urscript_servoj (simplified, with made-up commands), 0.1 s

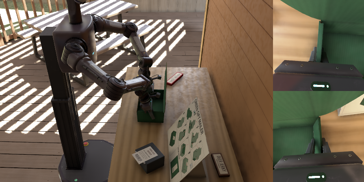R joints 67 37 -100 97 -54 -38 142, 491 -137 848, 36 -2 -93, -4 -100 0, 22. L joints 71 28 -108 88 -51 -33 141, 501 107 822, 33 2 -94, -5 -100 -4, 11. Torso joints 820. Base. Camera 467 -1478 1950, -5 83 -56, 100 4 -2
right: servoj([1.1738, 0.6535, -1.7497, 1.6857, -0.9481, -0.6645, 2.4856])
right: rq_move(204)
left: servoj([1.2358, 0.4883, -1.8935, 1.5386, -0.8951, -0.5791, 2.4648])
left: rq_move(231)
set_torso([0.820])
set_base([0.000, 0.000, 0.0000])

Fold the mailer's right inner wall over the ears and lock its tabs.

right: servoj([1.1664, 0.6558, -1.7544, 1.6730, -0.9347, -0.6492, 2.4662])
right: rq_move(222)
left: servoj([1.2209, 0.4306, -1.9094, 1.4921, -0.9494, -0.6347, 2.5030])
left: rq_move(241)
set_torso([0.819])
set_base([0.000, 0.000, 0.0002])
